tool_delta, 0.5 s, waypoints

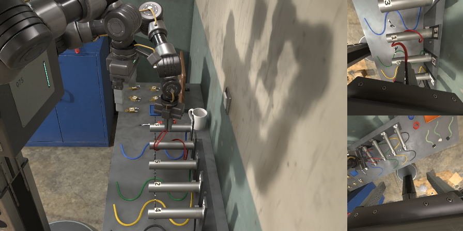R -104 512 734, 0 100 0, -17 0 -99, 110. L 21 851 998, 0 100 0, 95 0 -30, 4. Camera 1133, 3 62 78, 100 -5 0

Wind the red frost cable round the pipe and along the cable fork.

R500500500 L508516497500500511496
